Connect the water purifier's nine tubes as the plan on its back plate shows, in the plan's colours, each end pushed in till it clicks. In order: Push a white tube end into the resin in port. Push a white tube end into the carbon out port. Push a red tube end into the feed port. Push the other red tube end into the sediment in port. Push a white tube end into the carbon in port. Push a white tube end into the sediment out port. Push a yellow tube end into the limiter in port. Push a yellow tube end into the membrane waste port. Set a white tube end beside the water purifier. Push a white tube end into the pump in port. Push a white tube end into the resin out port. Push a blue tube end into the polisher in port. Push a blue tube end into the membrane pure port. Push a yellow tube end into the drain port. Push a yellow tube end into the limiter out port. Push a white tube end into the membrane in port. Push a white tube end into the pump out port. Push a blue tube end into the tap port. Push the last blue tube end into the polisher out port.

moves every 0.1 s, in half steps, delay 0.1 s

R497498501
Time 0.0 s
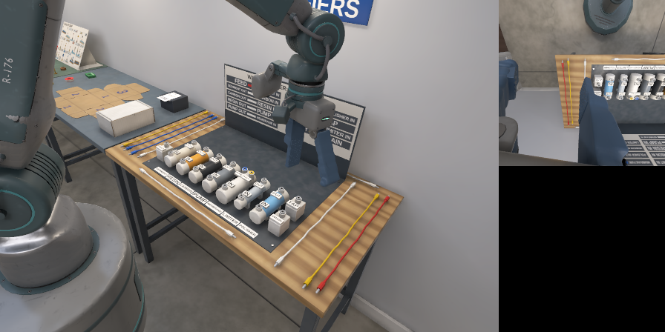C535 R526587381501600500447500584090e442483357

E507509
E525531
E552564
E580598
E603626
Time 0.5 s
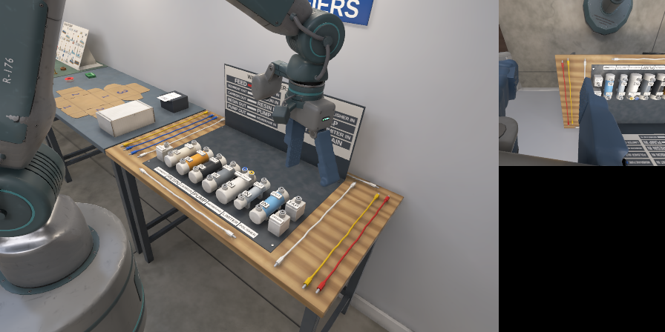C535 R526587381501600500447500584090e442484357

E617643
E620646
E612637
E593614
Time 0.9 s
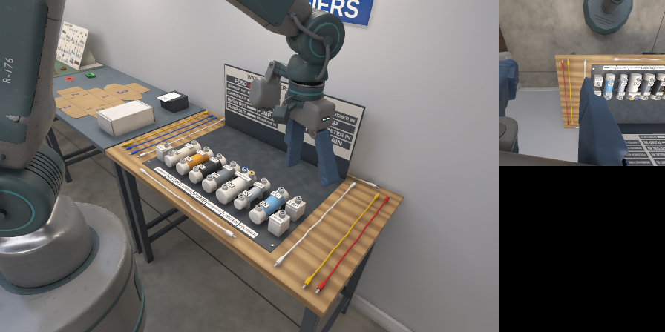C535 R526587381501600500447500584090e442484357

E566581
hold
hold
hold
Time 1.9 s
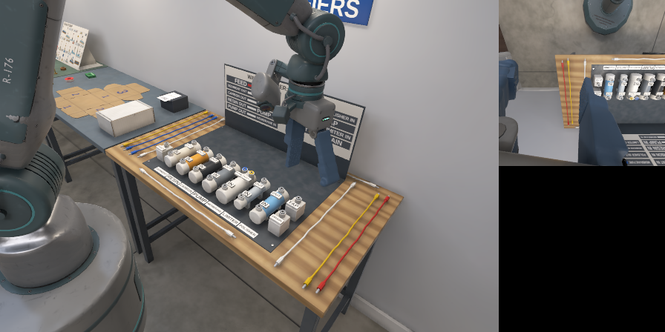C535 R526587381501600500447500585090e442484357

R496528500e502532501
R497544498e503546502
R498552499e506548502
R497550501e506548502
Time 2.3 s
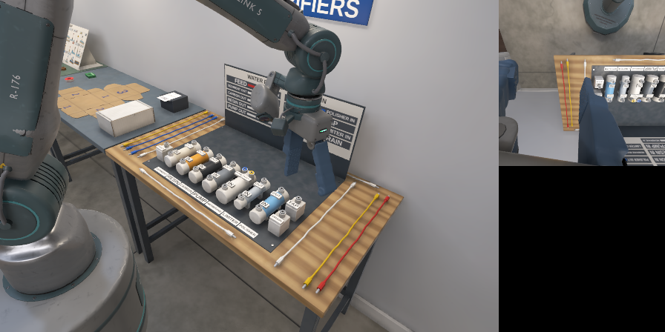C535 R526597381501600500447500584090e442491357

R497546501e503546502
R497542501e503546502
R497540501e502546501
R497542501e502546501
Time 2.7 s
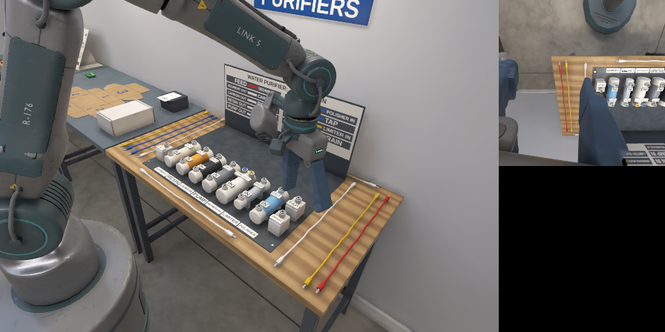C535 R526606381501600500447500585090e443501357

R498538499e502546501
R498528499e498542499
hold
hold
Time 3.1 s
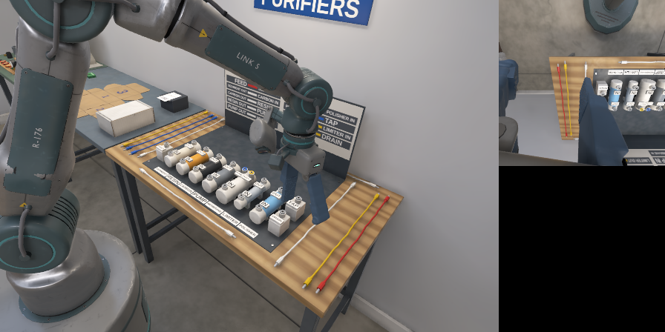C535 R526612381500600500447500584090e442508357

R497496501
hold
hold
hold
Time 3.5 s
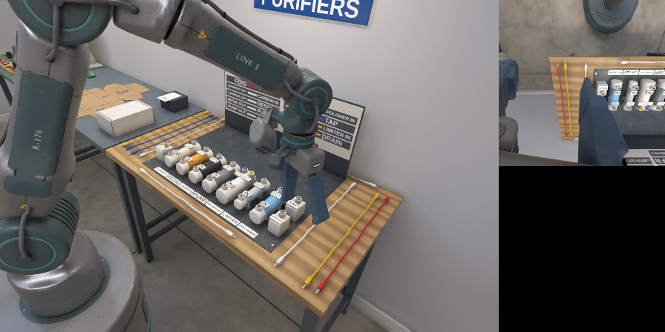C535 R526611381500600500447500585090e442508357

R493500503
R485502512503502502500
R470508528508504505500
R441518555514508511500
R414526580520514518480
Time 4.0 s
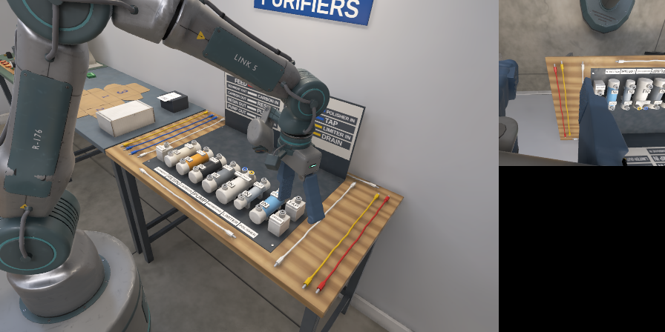C535 R523613385498600504448495585090e441508357

R398530598523516523500
R392530603523518526460
R392532602523518526460
R393530600521520528469
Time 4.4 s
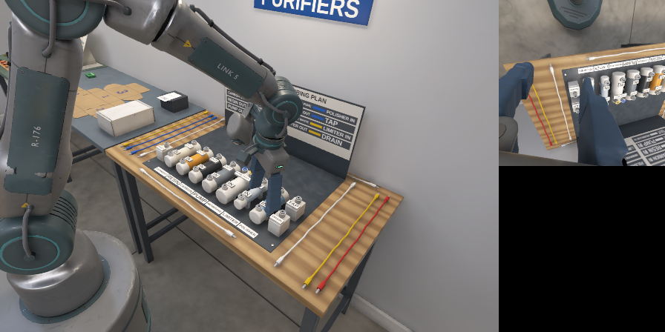C535 R502620405484597520461475589047e438507361

R392528596518520529500
R394526597517520529500
R394526596514520530500
R393526596512522532500
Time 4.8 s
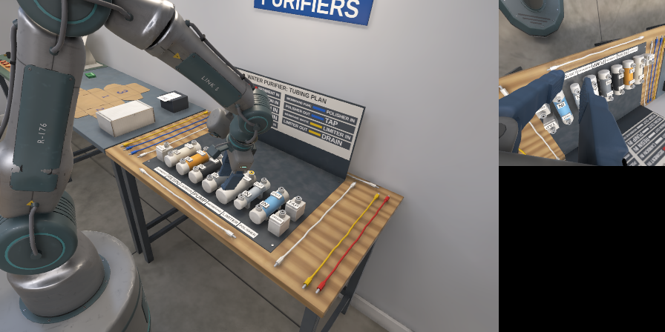C535 R481626425469589534480459589030e438508366

R393524595512522532500
R393524592508522532500
R393524591505522532500
R393526591504522533500
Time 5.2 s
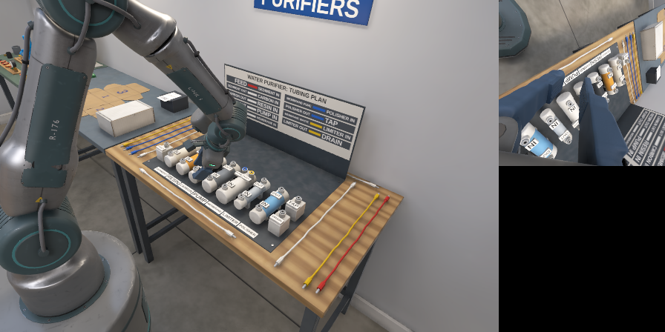C535 R457632447455577545506452588030e438511376

R396526591502524534500
R397528588500524533500
R396530588498522531500
R397534588497522531500
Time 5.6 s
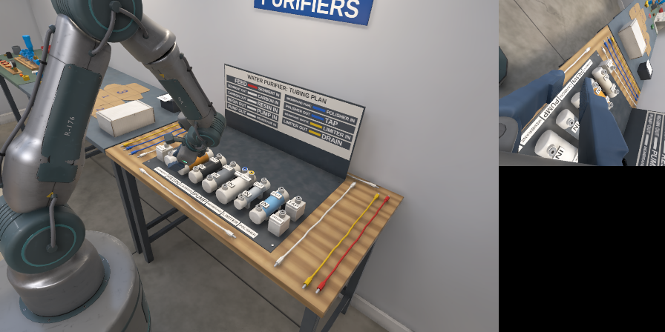C535 R435639465447567552531457585030e438516389

R399538588496522531500
R402542587496522529500
R405548586496522528500
R407554582495522525500
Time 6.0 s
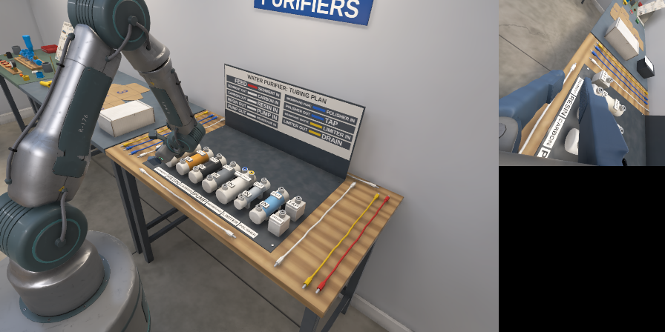C535 R417646482443559557549468581030e434526407

R419564571496518521500
R434568555497514516500
R455566535498510511500
R471558519
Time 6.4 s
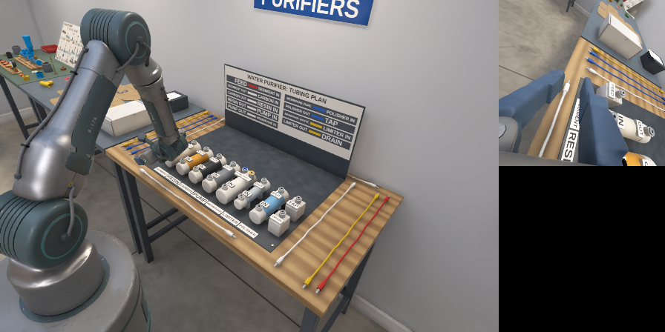C535 R402660495442553562561479576030e428539422

R487542508502504502500
R494528503
R498514500
R498506498
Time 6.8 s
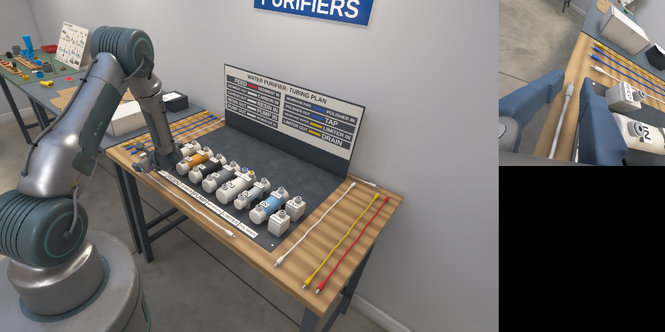C535 R399669497443552563563479575030e428545427

hold
hold
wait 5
R500494496
hold
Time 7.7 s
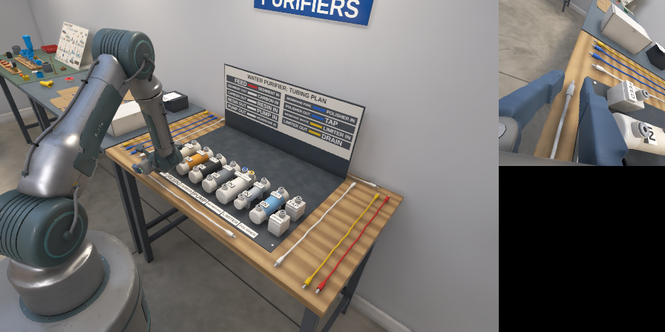C535 R399669497443552563563479575030e428545427

hold
hold
R498500498
R496502500500500500493
R492510503
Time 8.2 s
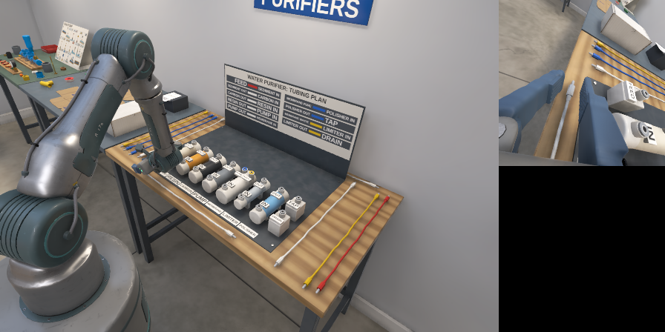C535 R399669498443552563563479575030e428545427

R490518505500500500492
R490526503
R494526501
R496524498
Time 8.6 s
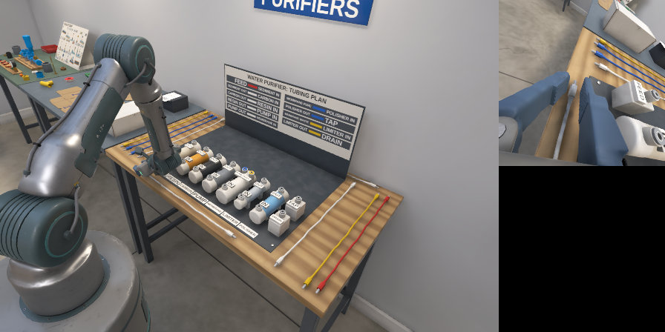C535 R397675499443552563563479575022e427550431

R498520498
R500512498
R500508498500500500478
hold
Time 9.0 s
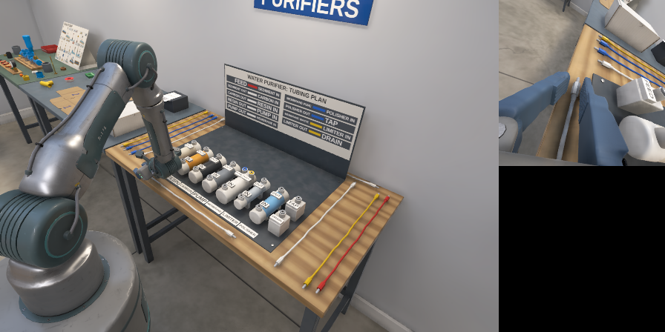C535 R397677499442551563563480575022e428552432

hold
hold
R502504500
hold
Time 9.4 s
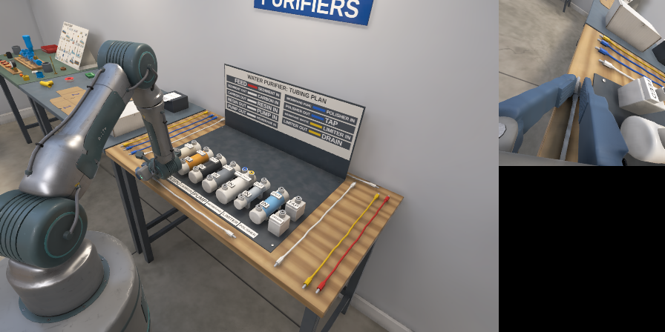C535 R397677498442551563563480575011e428553432

hold
R502502500
R502500500
R502490500
R500478498
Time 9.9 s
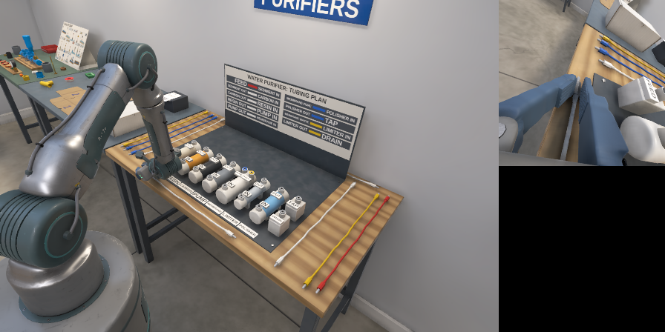C535 R397677499442552563563480575011e428552432

R495456492496498500500
R491436485492494501500
R490420473482488501500
R490416461472484500500
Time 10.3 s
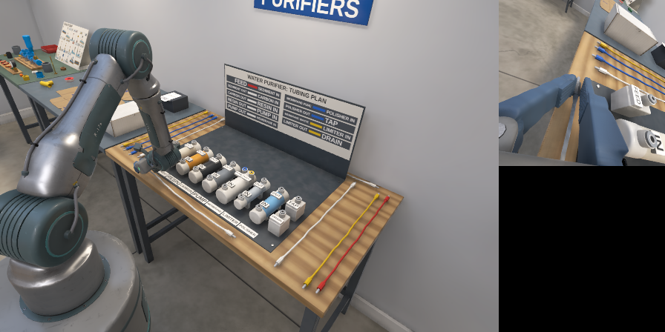C535 R396666496440555558560485578011e426541425

R500420452466482495500
R512430450464482488500
R527440455464484480500
R539448465466486473500
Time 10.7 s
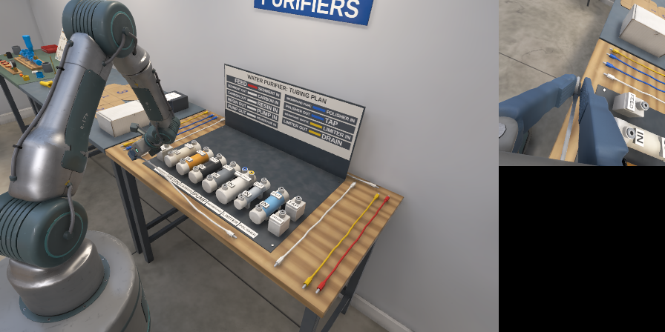C535 R397651487439571535550500586011e423527412

R550454479467488467500
R559460490469488463500
R571464500471490456500
R583468505471494451500
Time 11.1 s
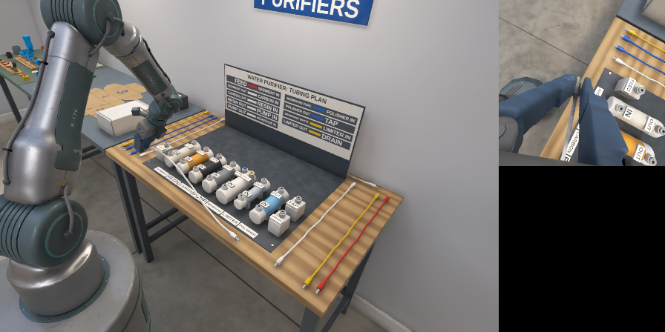C535 R409643485457589514544508589011e420522407

R587474508473498452500
R584480511476502453500
R585486514475504447500
R586488516474504438500
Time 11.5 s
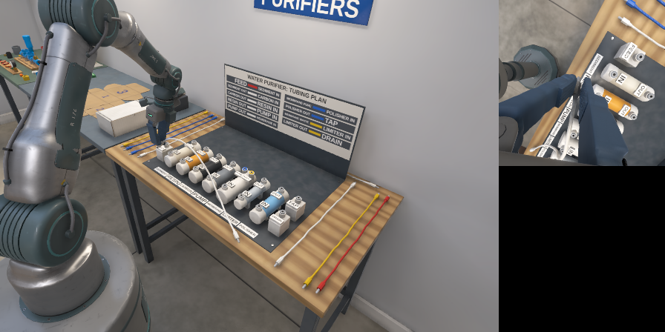C535 R426639487488599497548509587011e418524410

R574496524475498430500
R554508531473490427500
R530522533478486434500
R515534530483486447500
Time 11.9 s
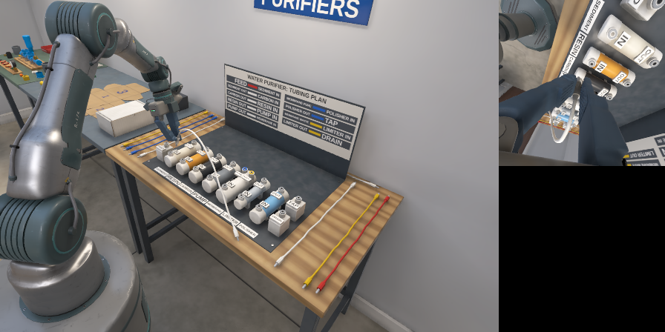C535 R438641493534592480546502589011e410535423

R508542519492490468500
R504544507496496484500
R502534499
R500524496
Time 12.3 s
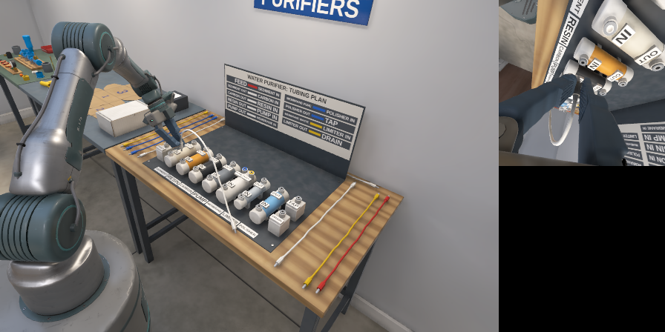C535 R439649496549585478543499590011e406544429

R498512496
hold
hold
hold
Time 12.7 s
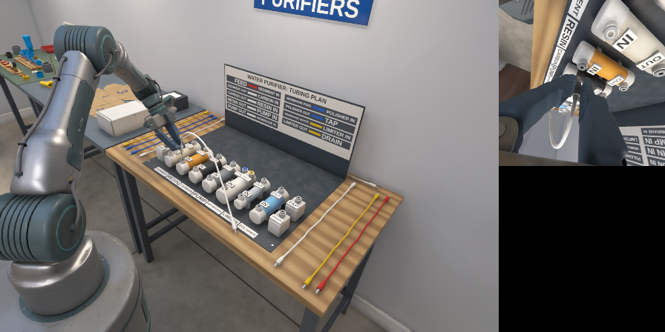C535 R439651496548585478543499590011e406545430

hold
hold
hold
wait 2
R499502498504500498500
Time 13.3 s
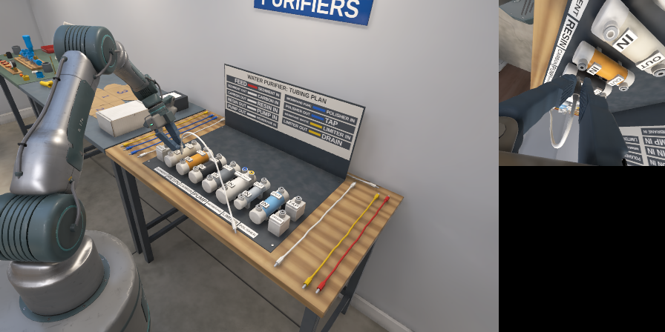C535 R439651496548585478543499590011e406545430

R499506498505500497500
R499512498507498497500
R497516499507500497500
R499520498505500497500
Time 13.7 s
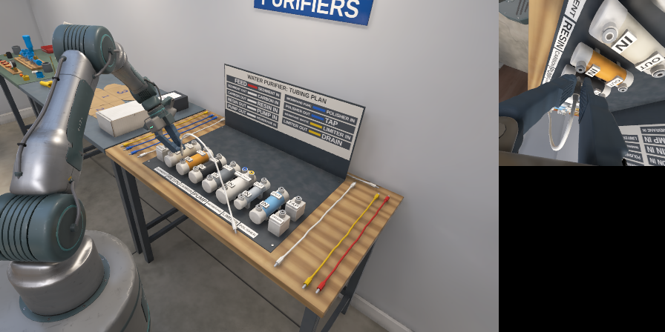C535 R439654497550585482543494590011e405544430

R499522498504500498500
R499520498
R499520498
R499522498
